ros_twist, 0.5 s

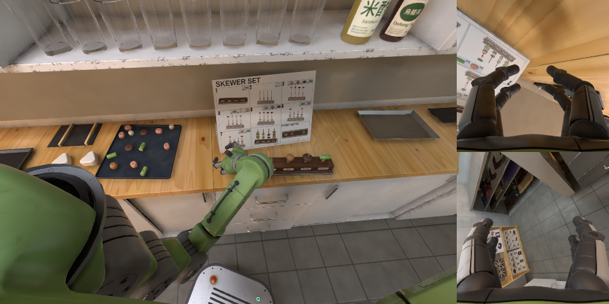R 215 -616 100, -44 -61 -66, -1 74 -67, 126, tips 18 -74 147, 18 74 147, -18 74 147, -18 -74 147. L 504 179 72, 51 53 -67, -85 40 -33, 43, tips 18 29 147, 18 -30 147, -18 -30 146, -18 30 146. Base. Head 19 52. Camera 103 23 659, 58 20 -79, 33 -94 0

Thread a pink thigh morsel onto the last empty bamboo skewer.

right_twist: {linear: {x: 0.000, y: 0.000, z: 0.000}, angular: {x: 0.00, y: 0.00, z: 0.00}}
right_gripper: {position: 0.126}
right_thumb: {thumb_x: 0.000, thumb_y: 0.000, thumb_z: 0.000}
right_index: {index_x: 0.000, index_y: 0.000, index_z: 0.000}
right_middle: {middle_x: 0.000, middle_y: 0.000, middle_z: 0.000}
right_ring: {ring_x: 0.000, ring_y: 0.000, ring_z: 0.000}
left_twist: {linear: {x: 0.061, y: 0.263, z: -0.031}, angular: {x: -0.16, y: -0.27, z: 0.68}}
left_gripper: {position: 0.043}
left_thumb: {thumb_x: 0.000, thumb_y: 0.000, thumb_z: 0.000}
left_index: {index_x: 0.000, index_y: 0.000, index_z: 0.000}
left_middle: {middle_x: 0.000, middle_y: 0.000, middle_z: 0.000}
left_ring: {ring_x: 0.000, ring_y: 0.000, ring_z: 0.000}
cmd_vel: {linear: {x: 0.000, y: 0.000}, angular: {z: 0.000}}
head: {pan: 0.00, tilt: 0.00}
